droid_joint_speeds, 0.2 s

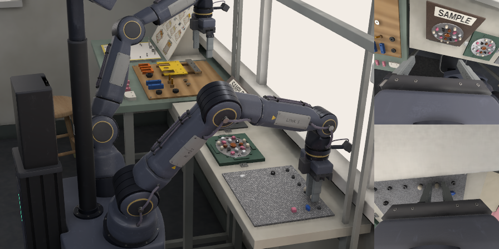R joints 5 32 0 73 -21 73 8, 547 -314 20, 0 0 -100, -14 -99 0, 24. L joints -2 24 -3 42 -21 112 -9, 491 351 259, 0 0 -100, 0 -100 0, 110. Torso joints 377. Base. Camera -297 -1476 857, 34 85 -41, 93 -37 1

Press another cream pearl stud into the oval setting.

[0.00, 0.00, 0.00, 0.01, 0.00, 0.01, 0.00, 1.00, 0.00, 0.00, 0.00, 0.00, 0.00, 0.00, 0.00, 0.00, 0.000, 0.000, 0.000, 0.00]
